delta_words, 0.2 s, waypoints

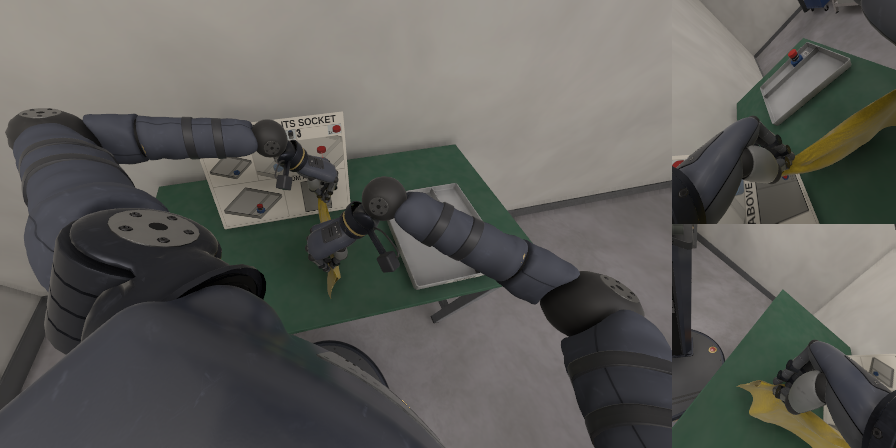R -20 491 218, 0 100 1, -98 0 -18, 0, tips 17 36 123, 22 48 125, 3 43 124, -12 47 122, -27 49 109. L -33 492 421, -1 100 4, -98 0 -18, 0, tips 15 -45 122, 22 -50 126, 5 -48 126, -13 -47 122, -28 -49 110. Base. Head 36 56. Camera 637, 0 83 56, 100 0 0

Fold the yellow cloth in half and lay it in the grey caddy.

R right 36 up 24 away 8 tipaway 0t503530485i496480490m502494496r500500500l500500500 L right 31 up 25 away 7 tipnear 2t505472484i496521489m500511493r500500500l500500500 B501500500
